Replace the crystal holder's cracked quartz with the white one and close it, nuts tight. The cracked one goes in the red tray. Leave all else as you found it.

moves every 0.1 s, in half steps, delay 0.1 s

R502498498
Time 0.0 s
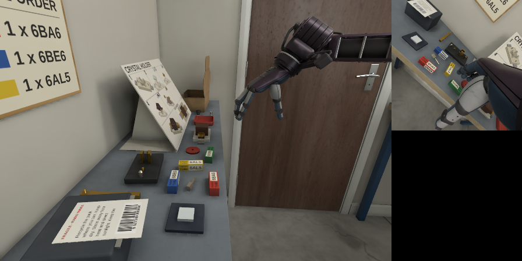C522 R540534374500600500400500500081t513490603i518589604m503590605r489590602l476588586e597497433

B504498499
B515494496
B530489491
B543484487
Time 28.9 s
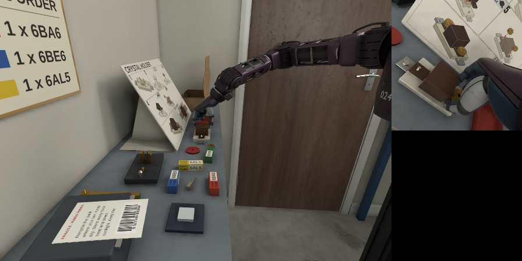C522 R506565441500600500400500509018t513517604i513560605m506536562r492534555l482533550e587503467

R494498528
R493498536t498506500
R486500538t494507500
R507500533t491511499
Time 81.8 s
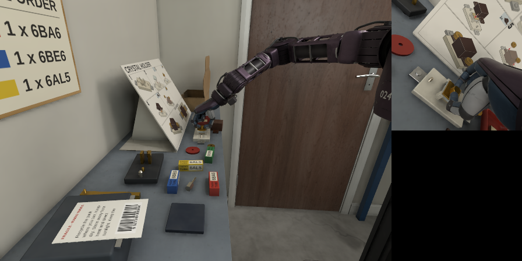C522 R507566433492600502400492504004t515527590i515548592m506538553r491536547l482535543e586499467

hold
hold
R502500498t500506498
Ri501493496
R502498498t501507498
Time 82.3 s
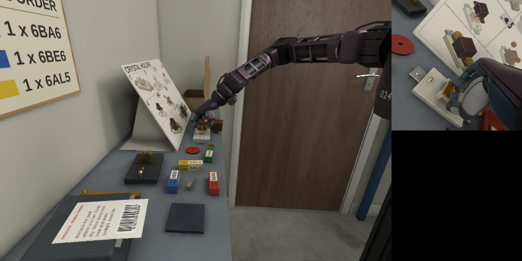C522 R507566433492600502400492504004t515527590i515549592m506538553r491536547l482535543e586499467

R502494498
R502492498
R500492498
R500492498
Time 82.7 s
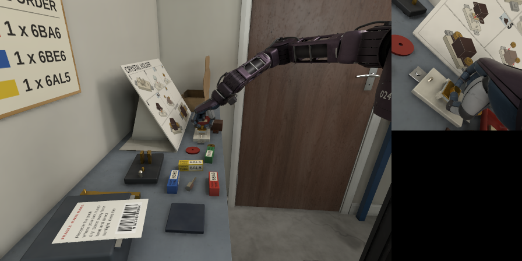C522 R507565433492600502400492504004t515527590i515549592m506538553r491536547l482535543e586499467

Rt500506498i501494497
Rt500503499i501496498
Rm500500501r500499501l500499501
Rm500500502r500499502l500499502
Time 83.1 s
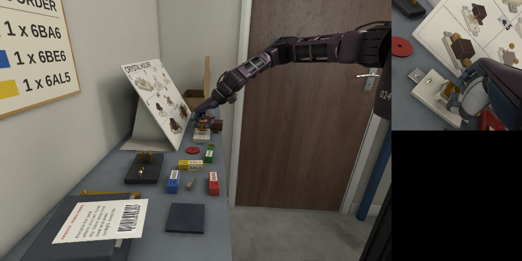C522 R507564433492600502400492504004t515527591i515549592m506538553r491536547l482535543e586499467

hold
R502500500502498500500
R504500499502496500500m500499501
R503502497
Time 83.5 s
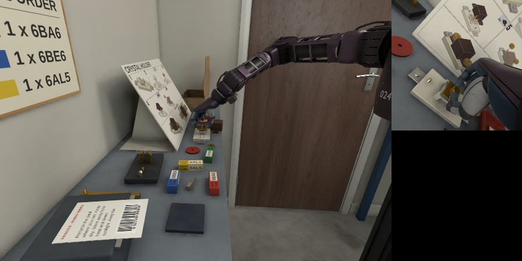C522 R507565434492600503400492503004t515526591i516549592m506537555r491535549l482534545e586499467

R502504498
hold
R502504498
Rm500501499
